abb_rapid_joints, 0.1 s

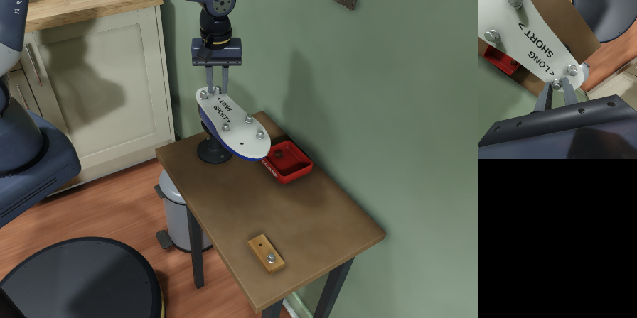R joints 30 40 82 0 58 -68, 479 -239 192, 1 -1 -100, -63 78 -1, 23. Torso joints 544. Camera -147 -753 752, 58 41 -71, 60 -80 3
MoveAbsJ [29.6,39.8,82.0,-0.3,57.5,-68.4], vmax, fine, tool0;
g_MoveTo 22.8;
Set_torso [544.5];

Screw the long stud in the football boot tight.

MoveAbsJ [29.7,39.8,81.9,0.0,57.6,-94.7], vmax, fine, tool0;
